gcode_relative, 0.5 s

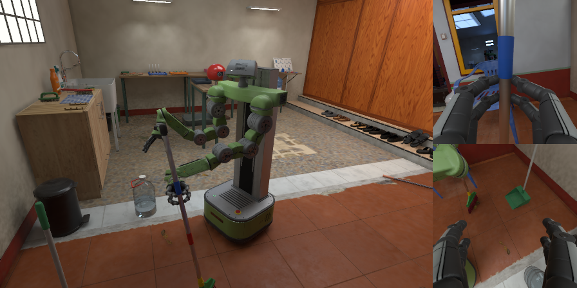R 548 -224 711, 49 45 -74, 67 -74 -1, 126, tips 18 -74 147, 18 74 147, -18 74 147, -18 -74 147. L 712 302 722, 39 91 14, 91 -37 -16, 14, tips 18 15 146, 18 -15 146, -18 -15 146, -18 16 145. Base. Camera 1173 1057 1347, -61 -69 -39, -76 65 2

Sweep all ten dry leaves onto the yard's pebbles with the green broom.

T1 G91 G1 X-0.6 Y0.4 Z0.6
T2 G91 G1 X-0.6 Y0.4 Z0.5 A0.0 B0.0 C0.0 S0.2
T2 M100 (thumb) -1.2 -0.8 -0.8
T2 M100 (index) 1.0 -0.7 0.8
M100 (base) -28.9 39.3 -11.7
